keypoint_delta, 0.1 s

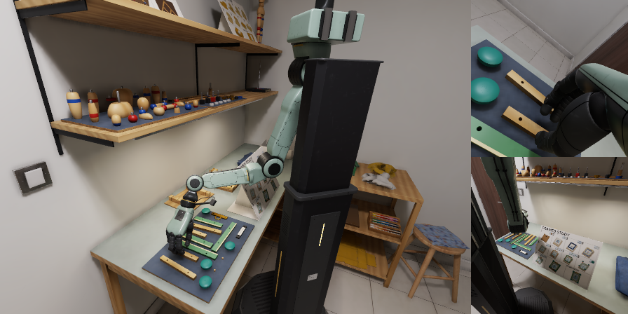R -195 683 691, 0 100 0, -43 1 -90, 25, tips 20 34 149, 31 78 150, 8 78 150, -13 48 80. Base. Camera 741, 1 38 93, 100 -3 0

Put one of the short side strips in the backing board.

R500502500498501496501500504t500501500m500500500r500500500 B500500500
